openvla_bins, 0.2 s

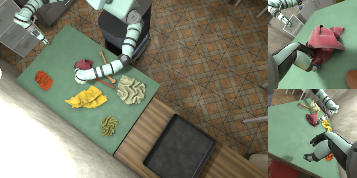R -644 -348 1285, 1 25 97, 70 69 -18, 40, tips 13 13 105, 18 66 105, 3 66 105. L -387 -107 1303, 1 25 97, 73 66 -17, 31, tips 12 -16 105, 18 -60 106, 3 -59 105. Base. Camera 1245, -1 -25 -97

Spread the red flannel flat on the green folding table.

128 128 128 128 128 128 127 128 128 128 128 128 128 128 128 128 126 126 128 128 128 128 71 128 127 128 128 131 128 128 130 128 128 128 128
